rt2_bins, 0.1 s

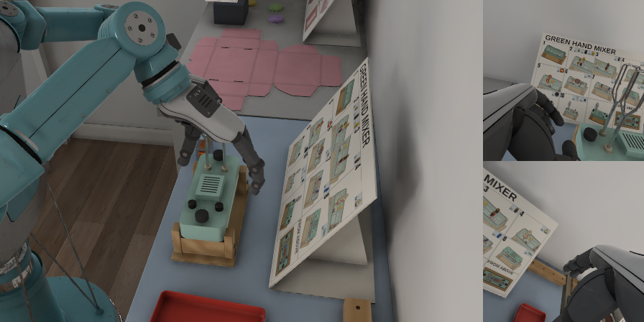R 578 -261 302, 0 0 -100, 90 -44 0, 96, tips 15 -12 123, 21 106 124, 4 106 125. L 524 68 151, 19 -78 -60, -98 -21 -3, 15, tips 17 -25 107, 17 -66 108, 6 -43 74. Base. Camera 603 -784 768, 1 76 -65, 100 -2 -1

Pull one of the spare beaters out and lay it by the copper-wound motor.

0 128 128 128 128 128 128 0 128 128 128 128 128 128 128 128 128 128 123 130 108 127 133 229 128 126 127 128 131 127 128 128 128 128 128 128
